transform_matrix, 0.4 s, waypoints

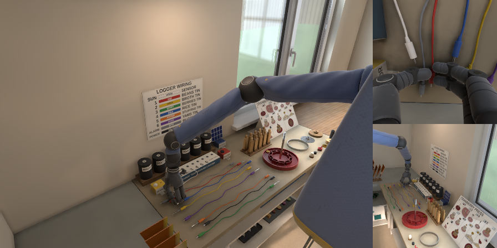R 738 248 6, -9 8 -99, -98 -19 8, 2, tips 0 -18 159, 15 5 160, -15 7 161. Base. Camera -91 650 937, 76 -45 -46, -52 -85 -3
matrix: 0.181 -0.979 -0.094 0.738 -0.979 -0.188 0.075 0.248 -0.091 0.078 -0.993 0.006; gripper: 0.002; thumb: 0.000 -0.018 0.159; index: 0.015 0.005 0.160; middle: -0.015 0.007 0.161
base: 0.000 0.000 0.000

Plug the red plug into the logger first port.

matrix: 0.165 -0.983 -0.085 0.740 -0.982 -0.171 0.077 0.239 -0.090 0.071 -0.993 0.032; gripper: 0.000; thumb: 0.000 0.001 0.147; index: 0.015 -0.010 0.150; middle: -0.015 -0.011 0.150
